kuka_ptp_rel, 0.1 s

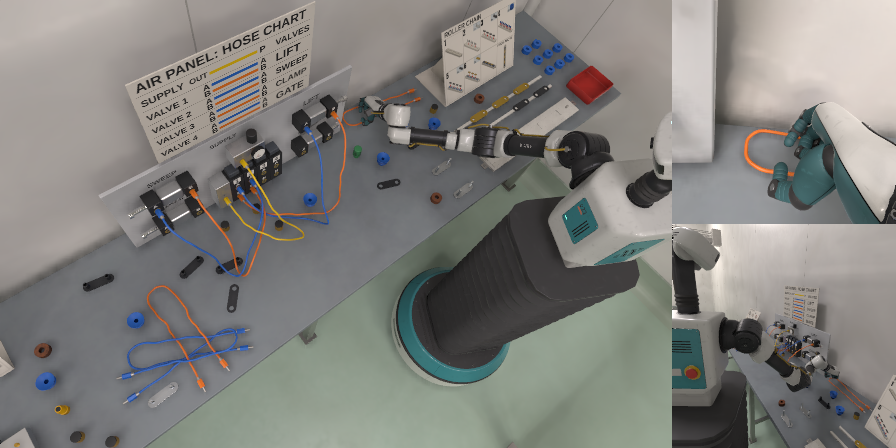R joints 16 39 55 -8 -50 92, 451 -686 909, 32 -13 -94, 5 -99 16, 11, tips 17 28 107, 17 66 108, 6 43 74, -10 40 66, -22 40 59. Torso joints 462. Base. Camera 889 374 2301, -17 -40 -90, -98 17 11

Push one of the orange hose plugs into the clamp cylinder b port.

PTP_REL {A1 1.93, A2 -0.35, A3 -3.48, A4 2.02, A5 2.92, A6 -4.59}
